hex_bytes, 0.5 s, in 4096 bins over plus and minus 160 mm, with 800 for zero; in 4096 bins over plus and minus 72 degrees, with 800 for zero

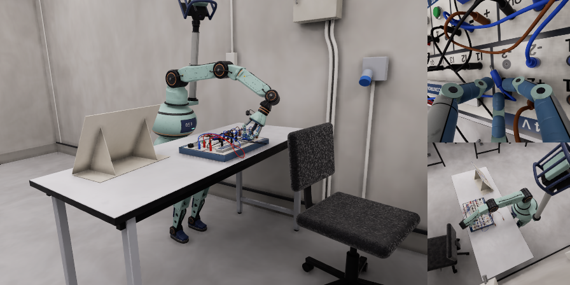R 172 364 1648, -56 82 -12, 80 57 18, 15, tips 0 -17 147, 13 7 146, -13 7 146. Base. Camera 1174, -1 23 97, 100 3 0

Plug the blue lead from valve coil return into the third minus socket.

800800800800800800ED880080080078E7D179388B7DB78F800800800
